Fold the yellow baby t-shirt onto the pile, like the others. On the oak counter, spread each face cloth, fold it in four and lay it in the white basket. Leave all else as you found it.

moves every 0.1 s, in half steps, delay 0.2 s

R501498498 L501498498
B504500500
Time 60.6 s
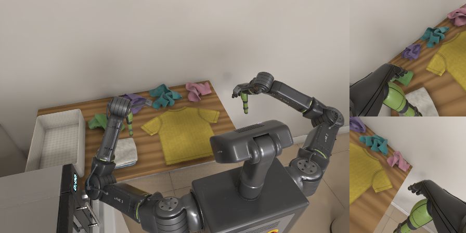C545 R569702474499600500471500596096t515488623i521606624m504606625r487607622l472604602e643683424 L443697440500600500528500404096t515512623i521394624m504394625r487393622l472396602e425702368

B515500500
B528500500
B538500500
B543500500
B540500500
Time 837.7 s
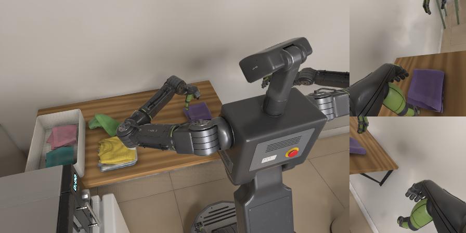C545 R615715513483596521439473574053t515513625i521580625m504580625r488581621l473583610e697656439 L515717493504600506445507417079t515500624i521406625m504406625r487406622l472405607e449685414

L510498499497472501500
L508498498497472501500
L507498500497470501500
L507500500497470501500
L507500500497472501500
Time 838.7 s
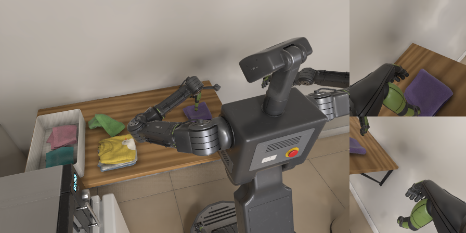C545 R615715513483596521439473574053t515513625i521580625m504580625r488581621l473583610e697656439 L520718494500600502497502400079t515500624i521406625m504406625r487406622l472405607e458690424

L503500499497484501500
L499498497500494500500
hold
hold
L499508497500498500500t500502500i500498500m500498500r500498500l500498499
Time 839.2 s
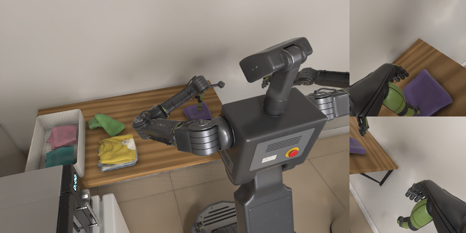C545 R615715513483596521439473574053t515513625i521580625m504580625r488581621l473583610e697656439 L521718494500600500513500401079t515500624i521406625m504406625r487406622l472405607e462691429

L499520497500494500500
L499524497500494500500
L499524497500494500500
L498522499500492500500
L497522498500492500500
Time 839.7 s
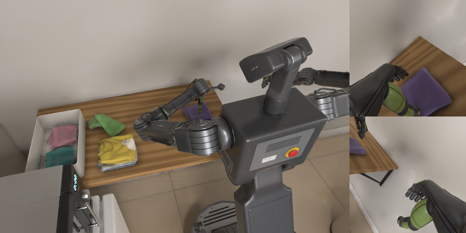C545 R615715513483596521439473574053t515513625i521580625m504580625r488581621l473583610e697656439 L521722494499600500517500401083t515502624i521404625m504404625r487404622l473405607e462693428

L498524496
L499524497
L499522497
L499520497
L497512498
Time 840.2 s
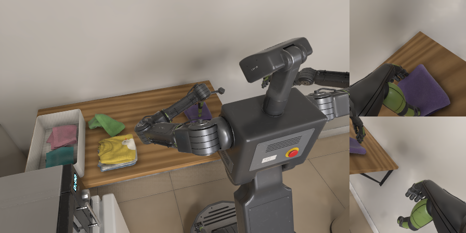C545 R615715513483596521439473574053t515513625i521580625m504580625r488581621l473583610e697656439 L521729494499600500521500402083t515502624i521404625m504404625r487404622l473405607e464697427

L497502498500498500500
hold
L499498497
hold
L499504497
L499508497
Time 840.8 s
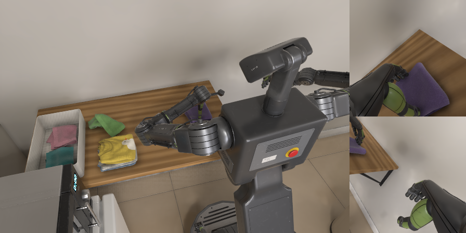C545 R615715513483596521439473574053t515513625i521580625m504580625r488581621l473583610e697656439 L521732494499600500522500402083t515502624i521404625m504404625r487404622l473405607e464698426

L499510497
L499510497
L499508497
hold
hold
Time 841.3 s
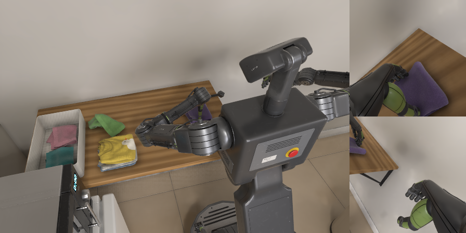C545 R615715513483596521439473574053t515513625i521580625m504580625r488581621l473583610e697656439 L521734494499600500522500402083t515502624i521404625m504404625r487404622l473405607e464699426

hold
L498504496
hold
L499504497
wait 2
Lt501494500i500506500m500505500r500505500l500505502
hold
L498504496t500494500i500506500m500505500r500505500l500505502
Lt500494500i500507500m500505500r500505500l500505501
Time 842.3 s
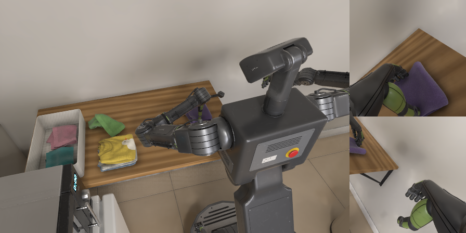C545 R615715513483596521439473574053t515513625i521580625m504580625r488581621l473583610e697656439 L521734494499600500522500402079t515501624i521407625m504406625r487406622l473408608e464699425

Lt500494500m500505500r500505500
Lt500494500i500507500m500505500r500505500l500503500
Lt500494500i500507500m500505500r500505500l500503500
Lt500494500m500505500r500505500l500504500
Lt500494500i500506500m500505500r500505500
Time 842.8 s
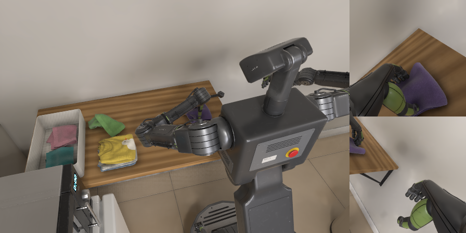C545 R615715513483596521439473574053t515513625i521580625m504580625r488581621l473583609e697656439 L521734494499600500522500402066t515494624i521414625m504413625r487413621l473415610e464699425

Lt500494501i500506501m500505501r500505500l500503500
Lm500504501r500505500l500503500
Lt500495500i500505500m500505500r500505500l500503500
Li500505500m500505500r500505500l500503500
Li500505500m500505500r500505500l500503500
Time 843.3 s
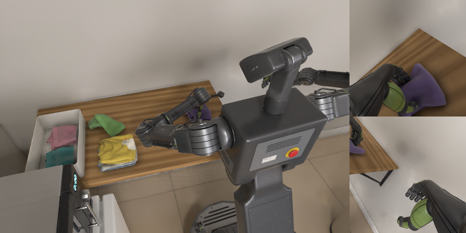C545 R615715513483596521439473574053t515513625i521580625m504580625r488581621l473583610e697656439 L521734495499600500522500402054t515489625i521420626m504419625r487419622l473420610e464699425

Lt500495500i500505500m500505500r500505500l500503500
Li500506500m500505500r500505500l500503500
Lt500495500i500506500m500505500r500505500l500503500
Lt500495500i500506500m500505500r500505500l500503500
Lt500494500i500507499m500505500r500505500l500504500
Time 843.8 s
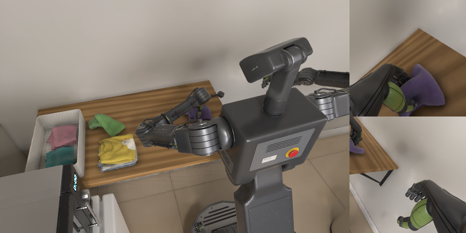C545 R615715513483596521439473574053t515513625i521580625m504580625r488581621l473583610e697656439 L521734495499600500522500402044t515485625i521426626m504427625r487427622l473425610e464699425

Li500507499m500505500r500505500l500504500
Lt501494500i500507500m500505501r500505500l500504500
Lt501494500m500505500r500506500l500505500
Lt501493500i500506500m500505500r500506500l500505500
Lt500496499i500508499m500506499r500506500l500506500
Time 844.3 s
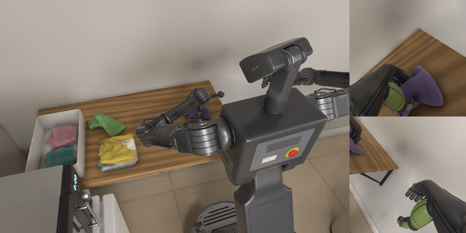C545 R615715513483596521439473574053t515513625i521580625m504580625r488581621l473583610e697656439 L521734495499600500522500402033t515481625i521433626m504433626r487435622l472431610e464699425

Lt500497499i500508499r500506500l500506500
Li500508499m500506499r500507499l500506500
Li500504499m500505500r501507499l500506500
Lt500496500i500502499m500505500r501507499l500506500
Lm500506500r500506500l500506499
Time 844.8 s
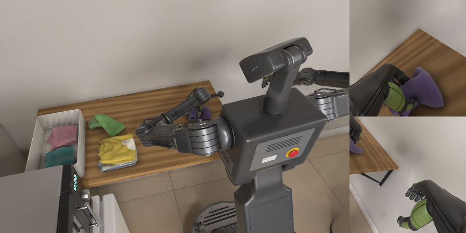C545 R615715513483596521439473574053t515513625i521580625m504580625r488581621l473583610e697656439 L521734495499600500522500402029t515482625i521439626m504438625r487443622l472440610e464699425

Lm500507499r500506499l500506499
Lt500494500m500502499l500505500
Lt501486498i500506499m500504498r501500499l501498500
Lt501478496i500510497m500506497
Lt502473494i500513496m501508497
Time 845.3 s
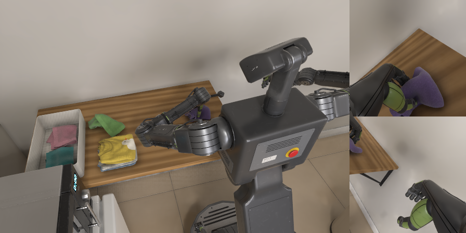C545 R615715513483596521439473574053t515513625i521580625m504580625r488581621l473583610e697656439 L521734495499600500522500402028t515483625i521439626m504441626r487448622l472449609e464699425

Lt501474494r500502499l499500500
Lt501476494i499511496m501508497l500501500
Li499512496m500508497r500504499l500502500
Lt501476493m500509497l500502500
Lr500504499
Lt501475493i499512496r500504499l500502500
Lm500509497
Li499512496r501504499
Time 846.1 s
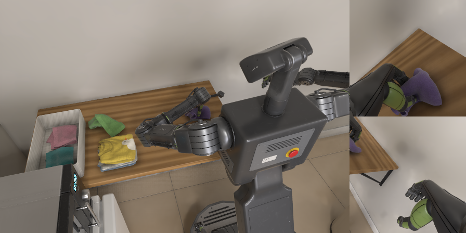C545 R615715513483596521439473574053t515513625i521580625m504580625r488581621l473583610e697656439 L521734495499600500522500402018t517477625i521444625m504444626r487448623l472449609e464699425

Lt500474493i499512496r501504499
Li499512496r501504499l500501500
Li500513496m501509497r501504499
Lr501505499l500502500
Lt500473492i500513495m501510496
L499508494t500472492i499513495
Lr501506497
hold
hold
Lm501509496
hold
hold
Lt500471492
Li498513495
hold
Lm501510496
hold
Li500514495
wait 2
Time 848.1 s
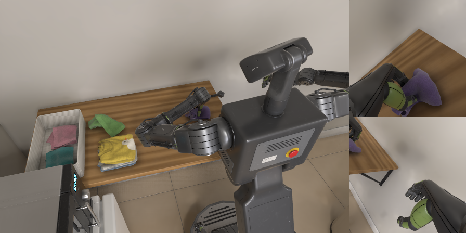C545 R615715513483596521439473574053t515513625i521580625m504580625r488581621l473583610e697656439 L521734495499600500522500402016t518477625i521446626m505447627r487451623l472451609e464699425

Lt500470492
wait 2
Li498514495m500510496
hold
Lm500511495
Lt500469491
L499502494i498514494
L499474494500498500500e498484511
L497442498500494500500
L493424500500488500500
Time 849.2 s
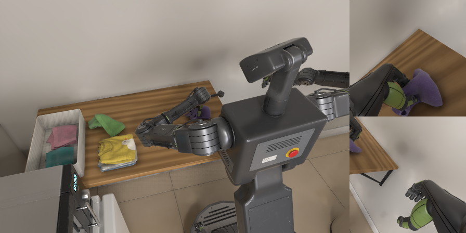C545 R615715513483596521439473574053t515513625i521580625m504580625r488581621l473583610e697656439 L521734495499600500522500402015t518478626i522447626m504447627r487451622l472451609e464699426

L488424500500482500500
L472426497500476500500
L451430491500474500500
L438438486500472500500e472454499
L433446483500472500500e459434491
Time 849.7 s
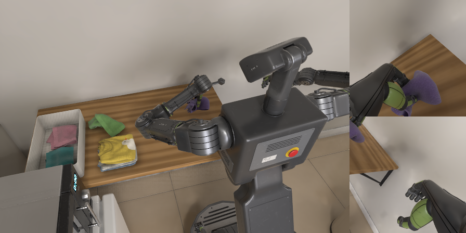C545 R615715513483596521439473574053t515513625i521580625m504580625r488581621l473583610e697655439 L519718495499600500532500405015t517478626i521447626m504448627r487452622l472451609e464692432

L434456481500474500500e455432482
L437464480500476500500e458434477
L436470477500480500500e461438469
L435472476500480500500e462442463
L431472474500480500500e467450459
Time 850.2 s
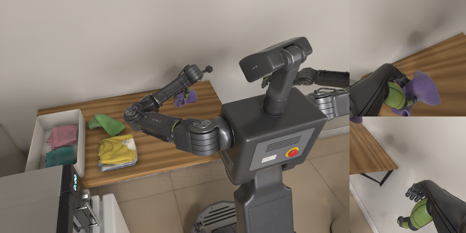C545 R615715513483596521439473574053t515513625i521580625m504580625r488581621l473583610e697655439 L500702491499600500557500418015t516478626i521447626m504448627r487452622l472451609e454676428

L430474473500480500500e470472453
L428476472500480500500e476484455
L426478471500480500500e476484450
L424478470500480500500e479490450
L424478470500480500500e483490452
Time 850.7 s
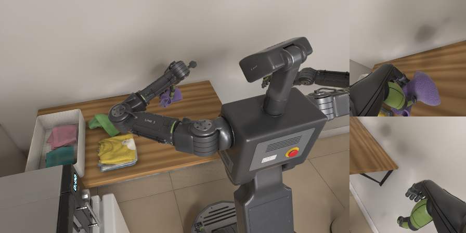C545 R615715513483596521439473574053t515513625i521580625m504580625r488581621l473583610e697655439 L482695484499600500571501430015t516478626i521447626m504448627r487451622l472451609e444665415

L424484470499480502500e484490453
L423482469500480500500
L423486469500482500500
L424490470500482500500
L424490470500480500500
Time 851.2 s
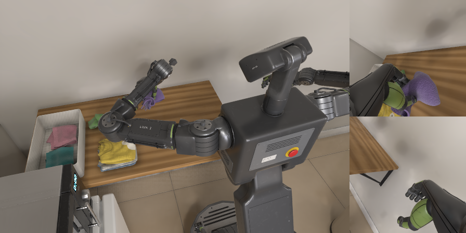C545 R615714513483596521439473574053t515513625i521580625m504580625r488581621l473583610e697655439 L460690477500600500583500445015t516478626i521447626m504448627r487451622l472451609e439662401

L426490468499480502500
L427494469499480502500
L427496469502480501500
L427498469502482501500
L428498468500482500500
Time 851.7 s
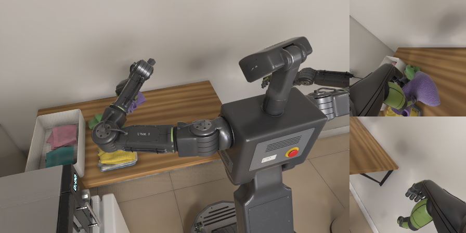C545 R615715513483596521439473574053t515513625i521580625m504580625r488581621l473583610e697655440 L439689469500600499592500460015t515478626i521447626m504448627r487451622l472451609e437660389

L428498465500482500500
L426498464500482500500
L427498462500484500500
L429498463501484503500
L429498463501482503500t502468491
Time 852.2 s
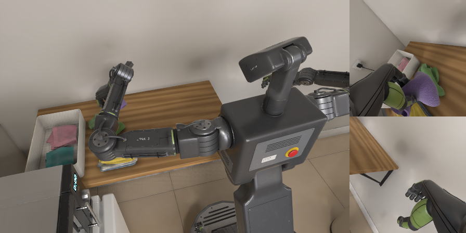C545 R615714513483596521439473574053t515513625i521580625m504580625r488581621l473583610e697655440 L419689460500600500597500476015t515478626i521448626m504448627r487451622l472451609e437659379

L428498461500482500500
L431498460500482500500
L432498458502482501500
L434498459502482501500
L434500459499482502500
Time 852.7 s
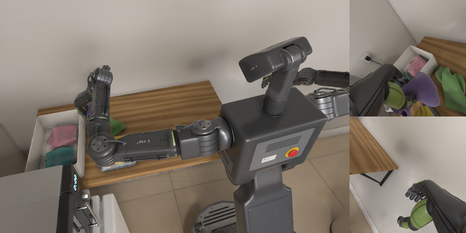C545 R615715513483596521439473574053t515513625i521580625m504580625r488581621l473583610e697655440 L398689450500600500600500492015t515478626i521448626m504448627r487451622l472451609e438658374

L435500460499484502500
L440500461502484501500
L442500460502482501500
L442500460499482502500
L442508457499486502500
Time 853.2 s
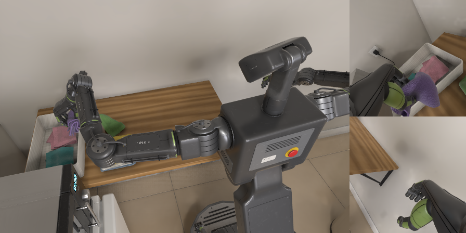C545 R615714513483596521439473574053t515513625i521580625m504580625r488581621l473583610e697655440 L380690439500600500600500508015t514478626i521448626m504448627r487451622l472451609e438658373

L444518454500488500500
L446532450500490500500
L449544453501490503500
L463552461501492503500
L478558475499494502500
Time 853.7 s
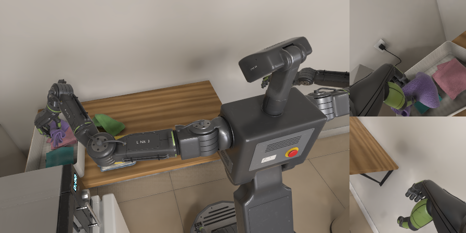C545 R615714513483596521439473574053t515513625i521580625m504580625r488581621l473583610e697655440 L363695428500600500598500521015t514478626i521448626m504448627r487451622l472451609e437659375

L488568485
L495568492
L500542496502498501500
hold
L504496498
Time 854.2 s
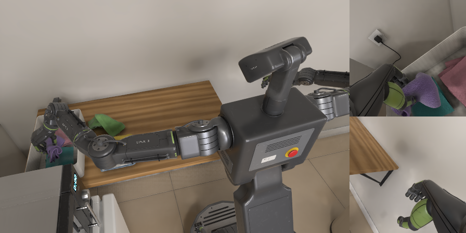C545 R615714513483596521439473574053t515513625i521580625m504580625r488581621l473583610e697655440 L356713421500600499597501525015t514478626i521448626m504448627r487451622l472451609e438662375

L504496500500500500500
L503496499
hold
hold
L499502497
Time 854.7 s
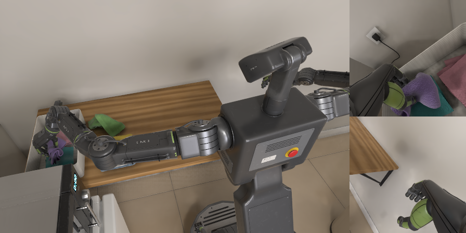C545 R615714513483596521439473574053t515513625i521580625m504580625r488581621l473583610e697655440 L356715421499600500597501525015t514478626i521448626m504448627r487451622l472451609e438662374

L497510498
L497512498
L498512499
L498512499
L501512498
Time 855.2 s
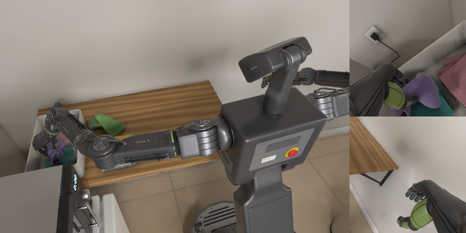C545 R615714513483596521439473574053t515513625i521580625m504580625r488581621l473583610e697655440 L355717421499600500597501525015t514478626i521448626m504448627r487451622l472451609e438663376

L504510500
L509508501
L511510502
L511510502
L512508503
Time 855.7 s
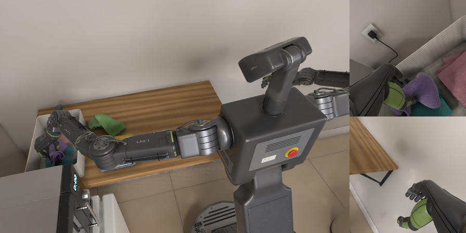C545 R615714513483596521439473574053t515513625i521580625m504580625r488581621l473583610e697655440 L356721421499600500597501525015t514478626i521448626m504448627r487451622l472451609e438664376

L512508503
L512508503
L512508503
L512508503m501510496
L512510503
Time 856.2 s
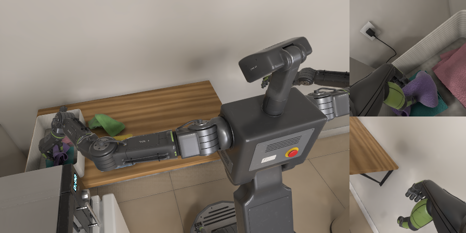C545 R615714513483596521439473574053t515513625i521580625m504580625r488581621l473583610e697655440 L358724422499600500597501525015t514478626i521448626m504448627r487451622l472451609e438665375

L511512502
L509514501
L504512500
Lr501504498
hold
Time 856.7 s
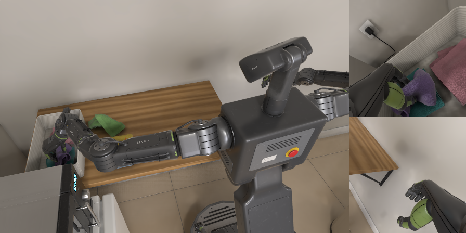C545 R615714513483596521439473574053t515513625i521580625m504580625r488581621l473583610e697655440 L361727423499600500597501525015t514478626i521448626m504449627r487451622l472451609e438665374

hold
R501496498 L503502499t502472493i499509497m500505497r500499500l499496501
Lt501493499i500487502m499484501r499483503l495480504
R500496500 L503504499t501518500i500466502m499462501r498464502l497462501
Lt501527499i500457499m500462499r500458499l501461496
Lt500529497i499464495m501471496r503468496
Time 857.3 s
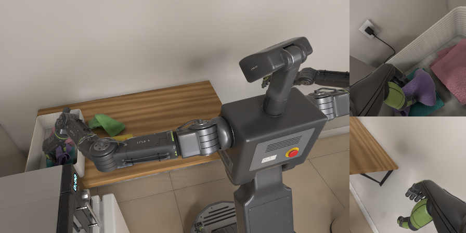C545 R615714513483596521439473574053t515513625i521580625m504580625r488581621l473583610e697655439 L361727423499600500597501525023t515478626i522440628m503439628r486441624l468438613e438665374

Lt500515497i499482496m501485496r502486497
Lt500504499i500496499m500494499r501494498l502493497
Lt500499500i500502501
Li500503501r500499500
hold
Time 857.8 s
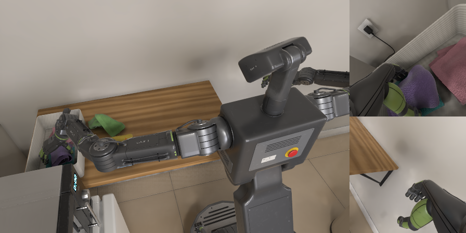C545 R615714513483596521439473574053t515513625i521580625m504580625r488581621l473583610e697655440 L361728423500600500597500525091t515506624i521400625m504402625r488402621l472403606e438665374

Lt500499500
hold
hold
hold
hold
L503498499
hold
hold
hold
hold
hold
hold
hold
hold
hold
hold
hold
L501498498
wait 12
L506498499
hold
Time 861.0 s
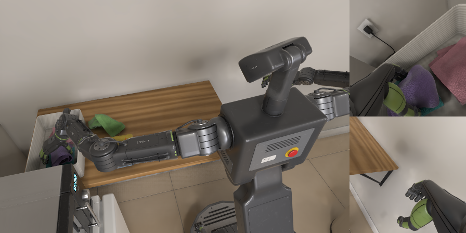C545 R615714513483596521439473574053t515513625i521580625m504580625r488581621l473583610e697655440 L361728423500600500597500525087t515504624i521402625m504402625r488402622l472401605e438665374

L503498499
L503498499
hold
L501494498
L501480498
L503464499
L503458499
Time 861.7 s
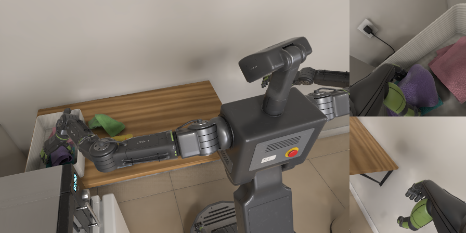C545 R615714513483596521439473574053t515513625i521580625m504580625r488581621l473583610e697655440 L361728424500600500597501525087t515504624i521402625m504402625r488402622l472401605e438665374

L504458500
L502460501
L502460501
L503462502500502500500
L504462505500504500500
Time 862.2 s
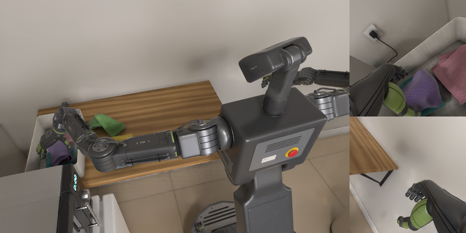C545 R615714513483596521439473574053t515513625i521580625m504580625r488581621l473583610e697655440 L361718424499600500597501525087t515504624i521402625m504402625r488402622l472401605e438663373

L506462509500504500500
L510462511500504500500
L512464515500506500500
L513464517500506500500
L514464520500504500500
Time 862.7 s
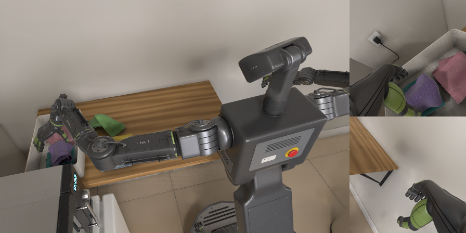C545 R615714513483596521439473574053t515513625i521580625m504580625r488581621l473583610e697655440 L362708426500600500597501523087t515504624i521402625m504402625r488402622l472401605e438661373

L513466517500504500500
L510480511
L505492503
hold
hold
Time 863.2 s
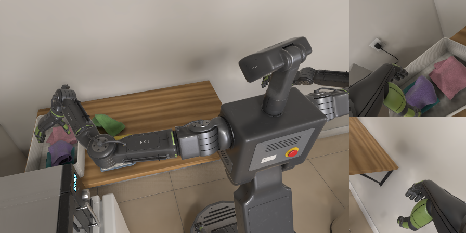C545 R615714513483596521439473574053t515513625i521580625m504580625r488581621l473583610e697655440 L365701431500600500598500519087t515504624i521402625m504402625r488402622l472401605e438661375

L498510487500498500500t500501500i500499500m500499500r500499500l500499500
L493524477500496500500
L492530474500496500500
L493530477502496501500
L494530480502494501500
